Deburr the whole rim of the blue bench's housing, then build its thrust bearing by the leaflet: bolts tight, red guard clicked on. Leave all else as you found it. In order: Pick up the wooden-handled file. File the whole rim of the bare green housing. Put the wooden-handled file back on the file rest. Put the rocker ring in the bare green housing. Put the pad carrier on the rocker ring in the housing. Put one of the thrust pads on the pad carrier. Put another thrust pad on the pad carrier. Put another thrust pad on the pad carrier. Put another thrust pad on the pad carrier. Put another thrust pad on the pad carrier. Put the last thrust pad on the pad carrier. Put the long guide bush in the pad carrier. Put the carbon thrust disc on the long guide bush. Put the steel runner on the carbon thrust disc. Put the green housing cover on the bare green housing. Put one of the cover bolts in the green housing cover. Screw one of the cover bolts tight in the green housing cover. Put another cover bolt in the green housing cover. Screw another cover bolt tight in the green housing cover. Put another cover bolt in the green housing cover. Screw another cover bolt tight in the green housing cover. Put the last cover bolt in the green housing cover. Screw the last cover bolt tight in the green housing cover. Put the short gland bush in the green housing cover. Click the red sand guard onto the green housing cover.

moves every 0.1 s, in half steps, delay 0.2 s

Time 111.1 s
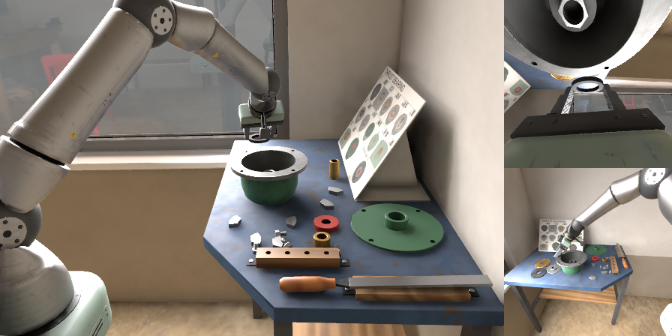C524 R501598528489577563402501482058e459507429

R515556449500490500500
R508554471500494502500
R503540487
R501520496
R500504500
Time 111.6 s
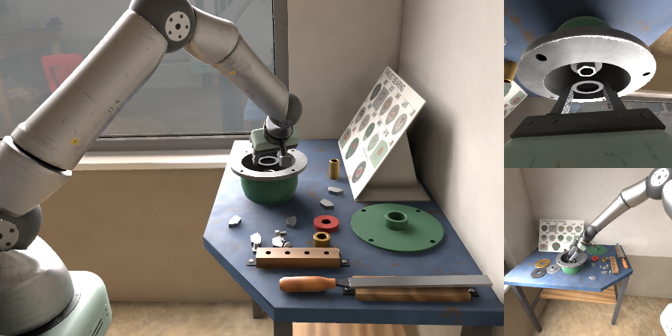C524 R505610513482576562404501471058e467511424

R500500500
hold
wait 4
R502506500
R501512498
R501516498
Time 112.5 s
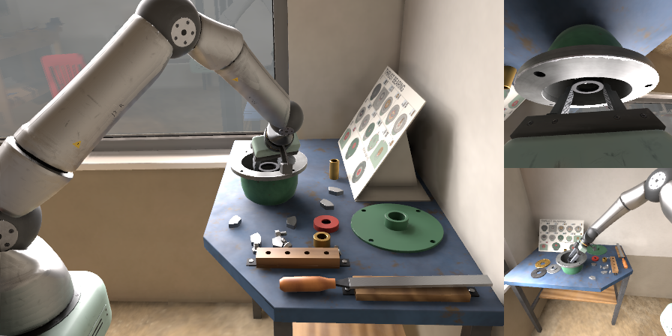C524 R505612513482576562404501472058e467511424

R500520500
R500520500
R500518500
R500510500
hold
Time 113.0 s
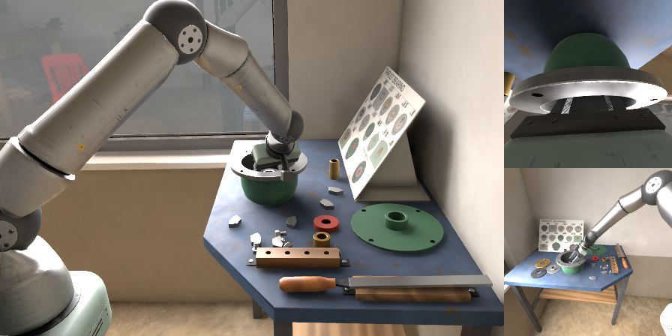C524 R505617513482576563404501471058e470514424

hold
R500502500500500498510
R500502500500500498508
hold
R500500500
hold
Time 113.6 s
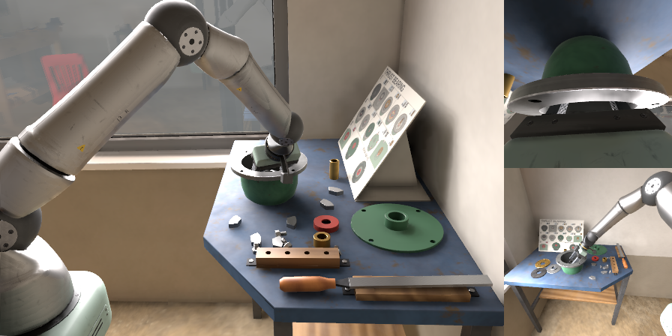C524 R505618513482576562404501472066e470514424

hold
R498478500
R497456505500500500488
R491444523496506501500
R484442545494514501481
R486446569492524500500
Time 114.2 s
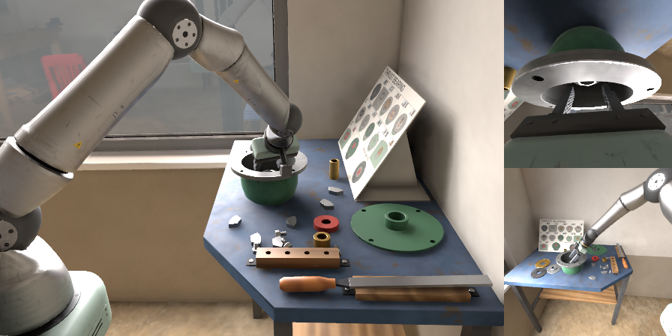C524 R504610515483577562404501473054e465510425

R493454584487534499482
R500466597487544497500
R506476601491552496483
R514488604497558495500
R521500604501562494500
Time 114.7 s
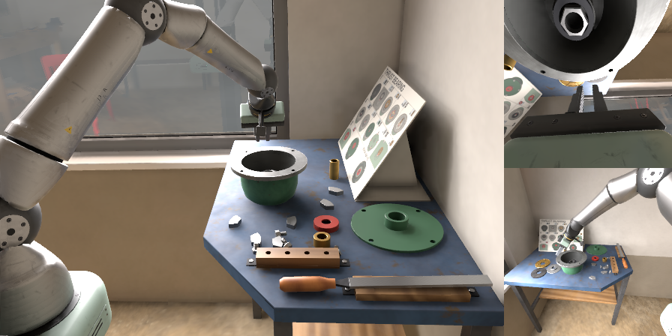C524 R503599538505583556400501508000e448509443

R528518600506566492500
R534536593514566489500
R537556578518556490500
R541572562518546490500
R542582539515532492500
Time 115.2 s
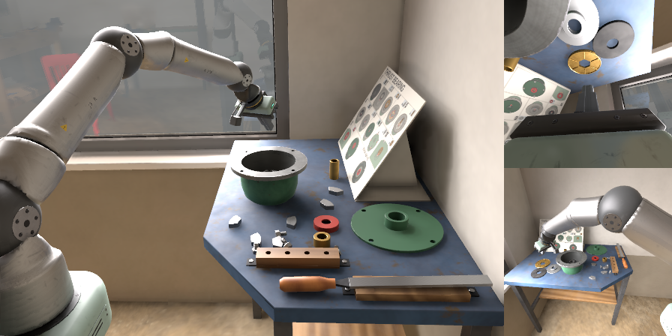C524 R510605564541577549422503562000e430533469

R534584523511518495500
R530564507507510496500
R521546501
R510522500
hold
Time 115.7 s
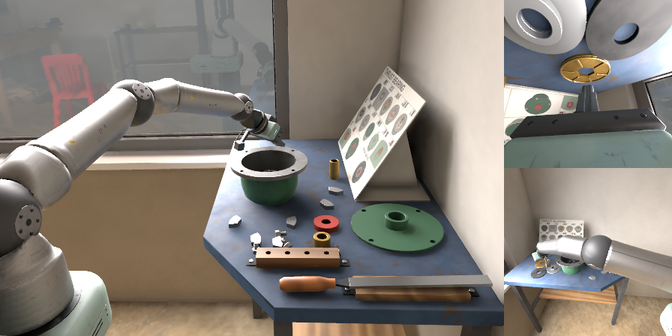C524 R518623570553571547433500575000e433556475

hold
hold
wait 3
R505520505
R510538508500498500500
R512542507
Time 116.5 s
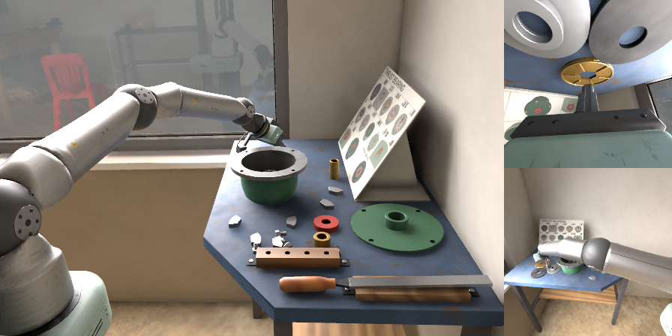C524 R519624570553571547433500575000e434559475

R508528508502498500500
R503516505
R500506502500500500525
hold
hold
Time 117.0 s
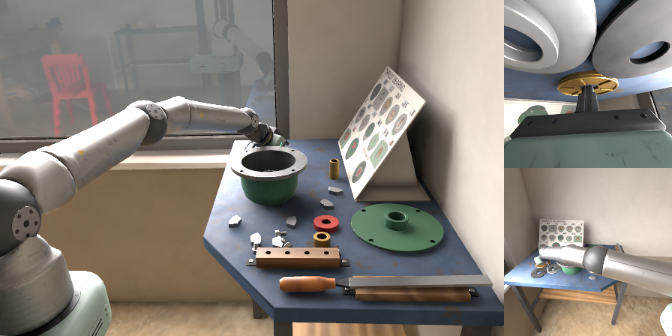C524 R521632572552571548432500574000e438566475

hold
hold
hold
R500480500
R500452500
R499414496500496500500
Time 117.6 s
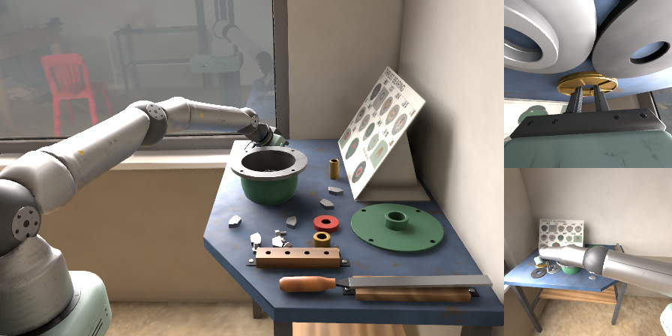C524 R521631572552571547433500574022e438565475

R495396489498494500500
R495392479496490501500e484408485
R491396471497484503500
R489402455495478503500
R488410441493472504500
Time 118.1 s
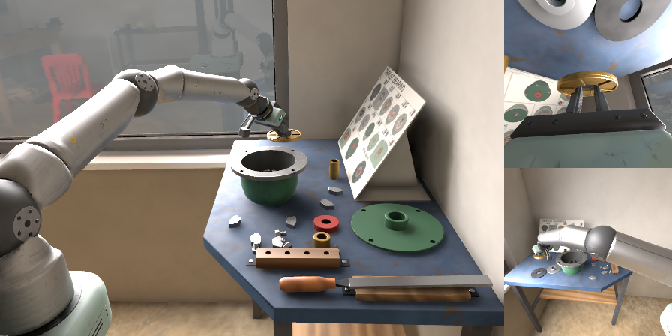C524 R520606568547573550427501568022e435543471

R481426427491462506500
R477444413493454506500
R475464403495448505500
R472482400497446505500e550424400
R472502398503444503500e553446403
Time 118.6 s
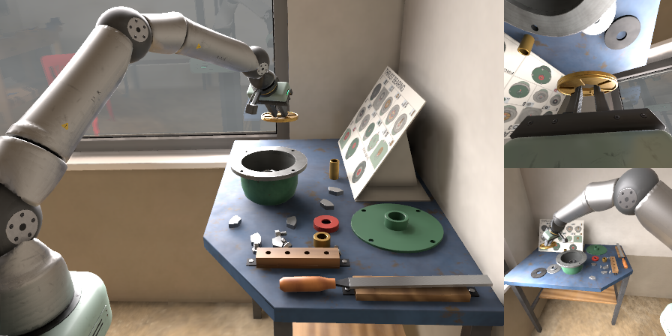C524 R515588546523578558407501536022e443513450

R470520398507444503500
R473538404509450502500
R475550413511454502500
R481562430512462499500
R488568447510474500500
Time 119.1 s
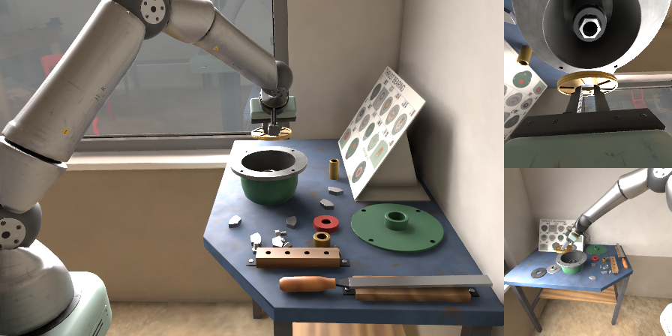C524 R507595520490574566401499487022e458505426

R490560467506486501500
R496540484502494501500
R499520494
hold
hold
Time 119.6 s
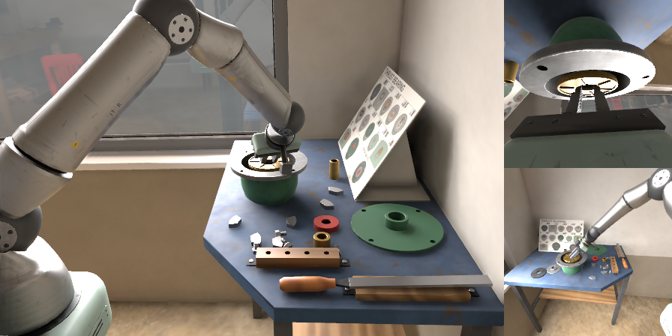C524 R505609513481571568403500474022e467510421

hold
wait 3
R500506500502498500500
R500516500502496500500
R501518498
R500516498500498500500
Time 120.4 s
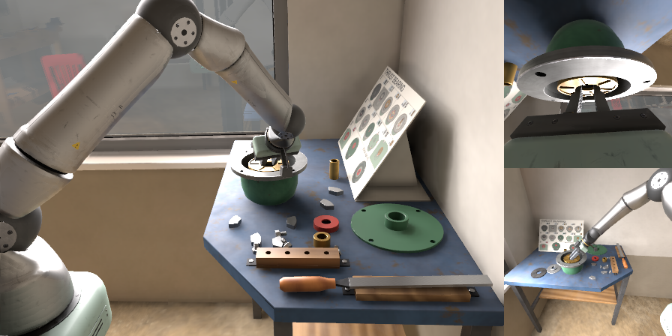C524 R505611513481571568404500473022e469512422

R500512498
R500508500
R502502500
R502500500
hold
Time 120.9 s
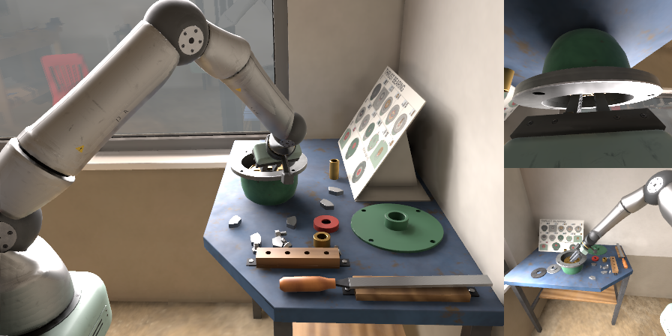C524 R505614513480571568404500472022e470514422

R500498498
R500498498500500500490
R500498498500500500490
R500498498500500500494
R500500500500500500489
hold
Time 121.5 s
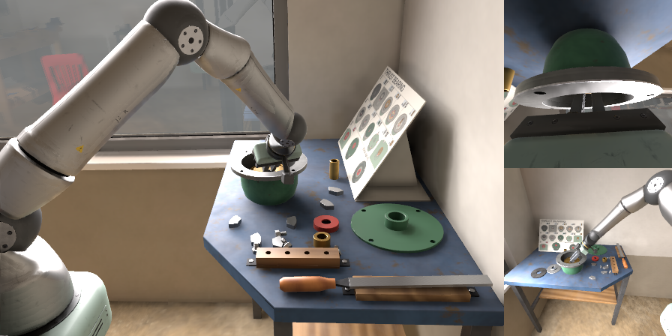C524 R505614512480571568404500472000e470513422

hold
hold
R500482498
R499462494496502501510
R490454474485508506500
R480458449472516511514
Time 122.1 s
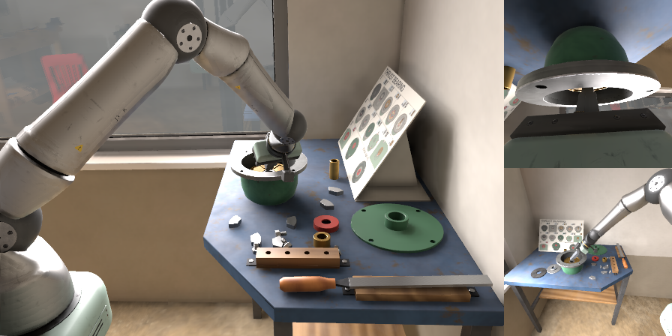C524 R505610512481571567404500472010e468511422

R470458425456528513500
R461464404444538513511
R452480394439544510500
R452502394438548507500
R452532411445544501500
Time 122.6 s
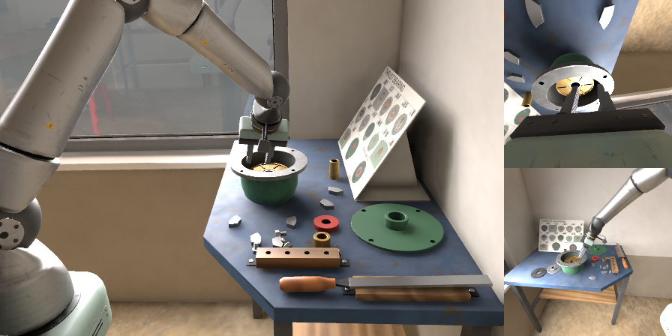C524 R495600487488594533402484510035e445494423

R453560433454536498500
R460580460467524500500
R469588483479514499500
R478574495489508498500
R488548501
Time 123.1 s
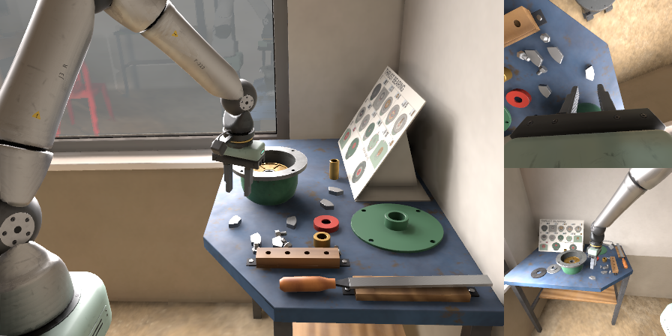C524 R485617475493600505408492538035e436495433

R494522501
hold
hold
hold
hold
hold
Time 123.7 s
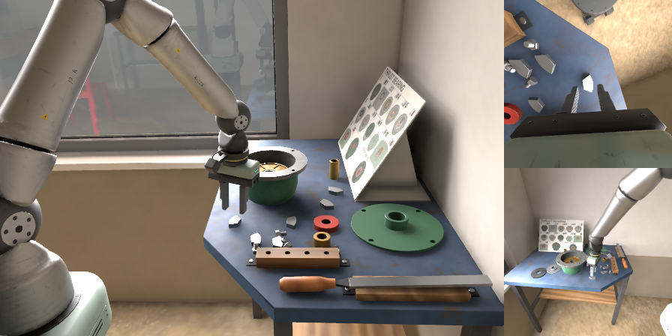C524 R483623475494600503408493540035e437498437

hold
R501522504500498500500
R499544506500494500500
R499546504
R498532500500498500500
R498516500
R500506500
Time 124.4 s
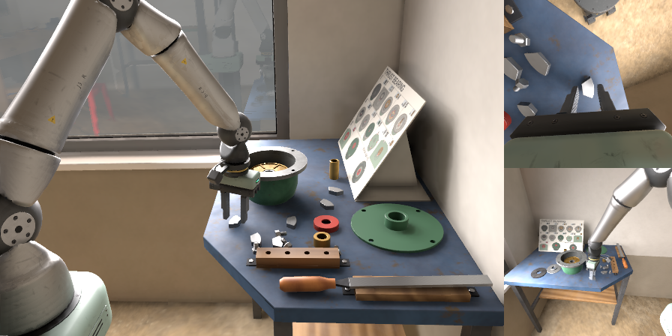C524 R483632476493600503407493537035e441503440

hold
hold
R500500500500500500465
hold
hold
hold
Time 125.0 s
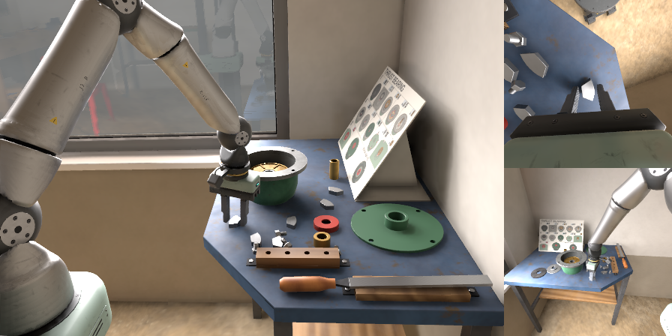C524 R483633476493600503407493537023e441503441

hold
hold
R502476500
R504450499500498500500e476476485
R508424500500494500500
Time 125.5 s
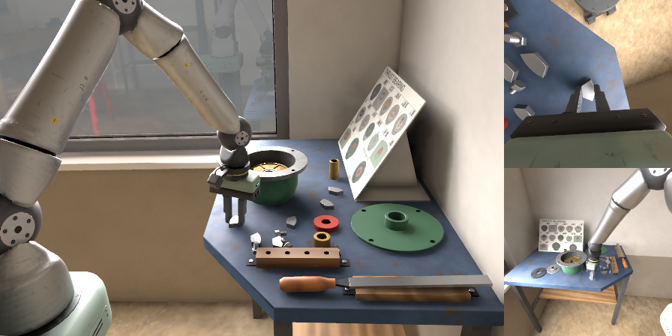C524 R483631476494600503407493537023e440502440

R514410505500488500500
R521406518500476500500
R525412537502464500500
R530428559501452498500
R532446573501442498500
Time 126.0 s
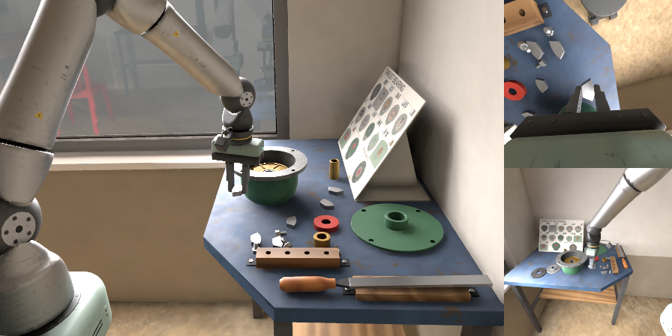C524 R487607480493600503402493519023e435495433

R530476585500440500500
R529502590498442500500
R525528578498452500500
R516542560500464500500
R510544535500478500500
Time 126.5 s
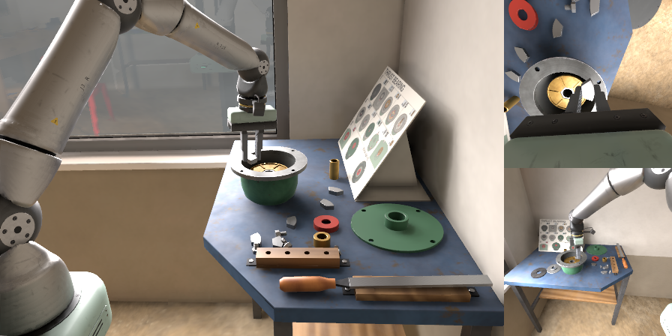C524 R495603502493600498406493467023e443506443

R504534516
R501518506502498500500
hold
hold
hold
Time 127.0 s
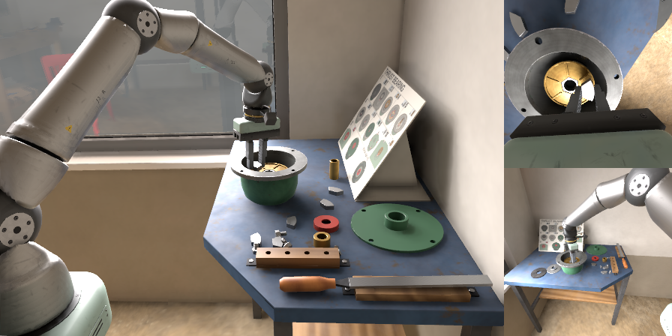C524 R497610507493600498410493457023e447513447

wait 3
R500512498
R498522499500498500500
R498526499
R500520498
R502512500
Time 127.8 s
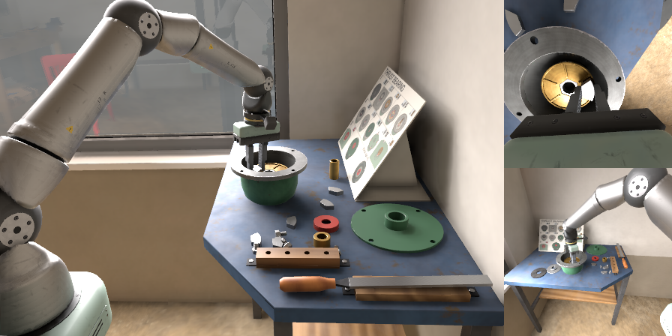C524 R496614507493600498410493456023e447514448

hold
hold
R500502500500500500510
R500502500500500500507
hold
hold
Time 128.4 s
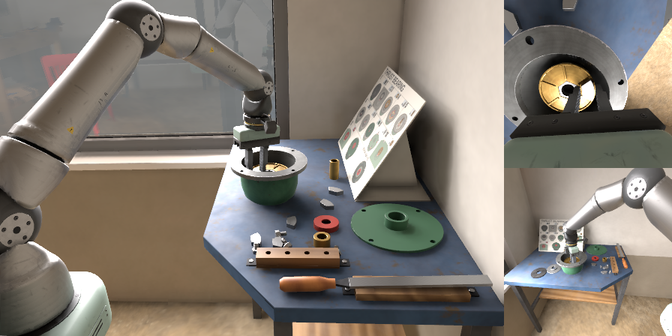C524 R497615507493600497410493456032e448514448

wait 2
R500478500
R501454498
R509442486501506498500
R519446467501516496504
R533458441503528493500
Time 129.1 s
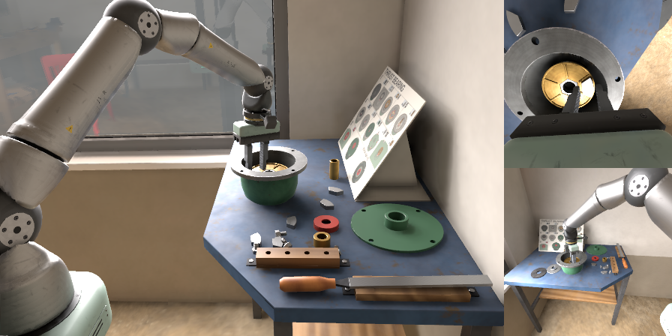C524 R497609506494600498410493457030e446510445

R547474421506536490504
R551494412506540490500
R549514412506542490500
R547540419508538492500
R542560426507532494500e516502490
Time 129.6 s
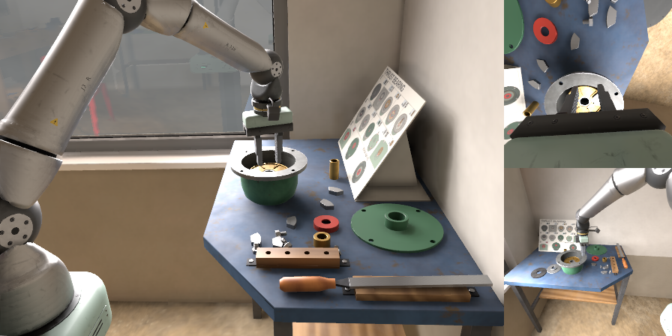C524 R508602487502600503401502486036e445500434

R531572447505524495500
R517578469503516495500
R508564484501508498500
R504542493
R501520498
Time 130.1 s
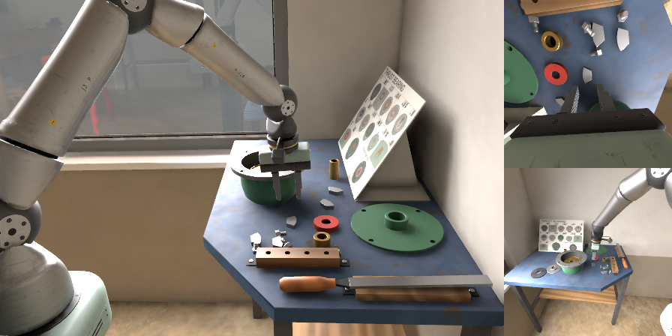C524 R516620472508599507401507511036e451504435

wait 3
R500500500
hold
hold
R500522502502502500500
R501540504
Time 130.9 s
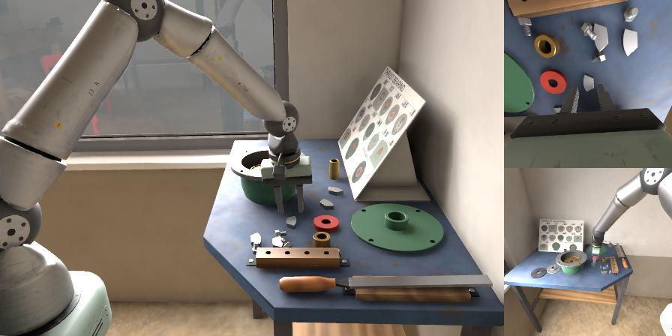C524 R517624472508599507401507511036e452506435

R503540503
R502530501500500502500
R500518500
hold
hold
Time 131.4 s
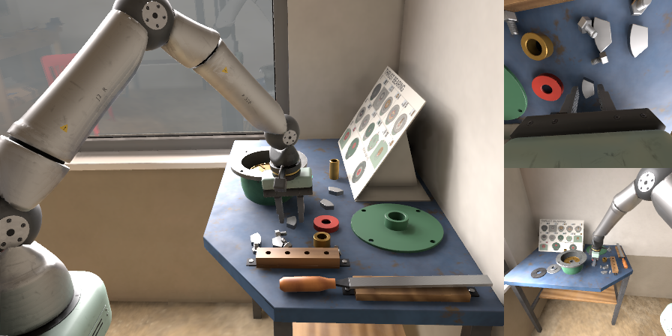C524 R517632472507599508401506512036e456510437

R500498500500500500465
hold
hold
hold
hold
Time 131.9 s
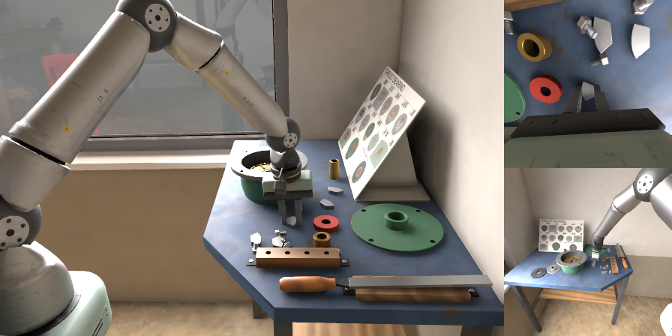C524 R517632472507599508401506512023e456510437

hold
R500476500
R500446502
R499420506500504500500
R499404513500506500500
R496398526500510500500
R497404538500516500500
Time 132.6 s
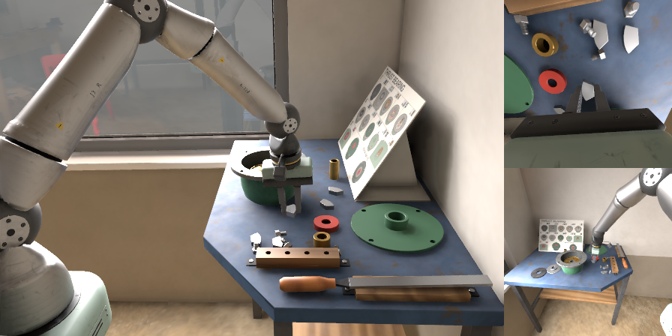C524 R517619473508599508401506514023e449503434

R493420559498524500500
R491440576498532500500
R489474591500538500500
R490506595502540501500
R491538582502534500500
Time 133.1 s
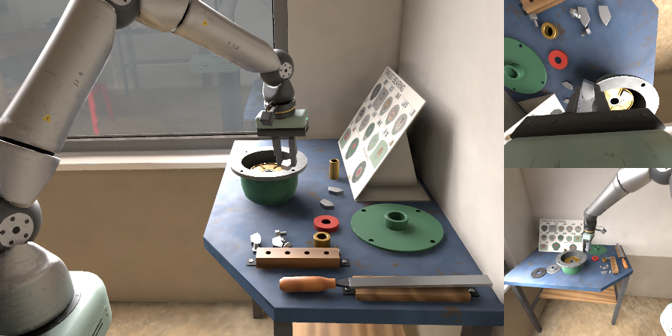C524 R515597489509599505407507536023e442503440

R493556559500526500500
R496552536502514500500
R499540515502506500500
R499520504
hold
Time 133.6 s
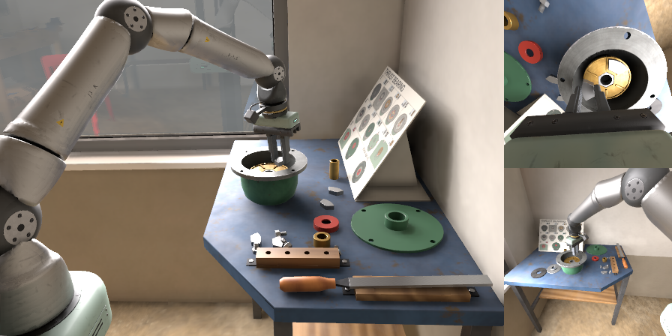C524 R513608506510599504418506557023e443514451

hold
hold
hold
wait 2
R500510498
R499522496
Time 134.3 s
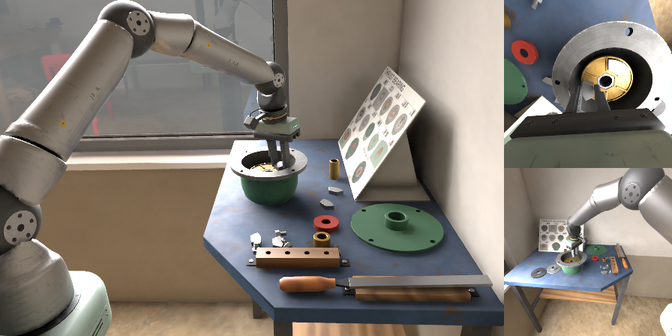C524 R513610506510599504418506557023e443515452

R499524496
R500520498
R500512500
hold
hold
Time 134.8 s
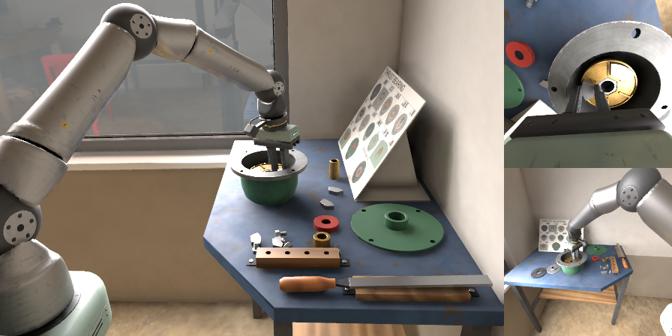C524 R513615505510599504418506557023e444516452

R500502500500500500510
R500502500500500500507
hold
hold
hold
hold
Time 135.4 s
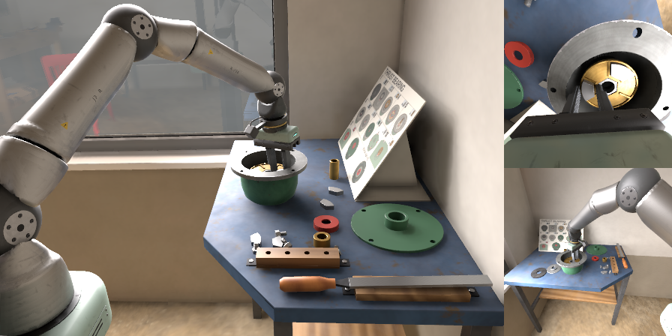C524 R513615505510599504418506557030e444516453

R500476500e490492500
R502450500500500500505
R513432503
R533428502502502500515
R561444506504504499500
R583468511506504501509
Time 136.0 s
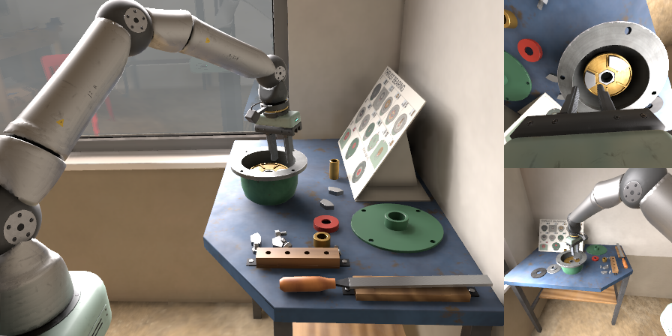C524 R517602506510599505419506558047e443513450

R598502514508504500500
R599528511508504500500
R589554512508502500500
R575574511508502498500
R553584508
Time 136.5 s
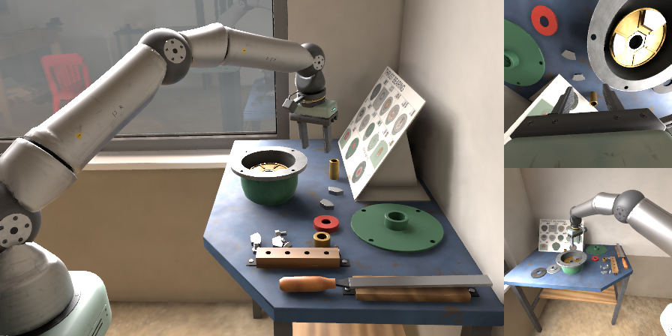C524 R541604509510599511421501561056e463533450

R534586506504502499500
R517568504
R506544501
R500522502
hold
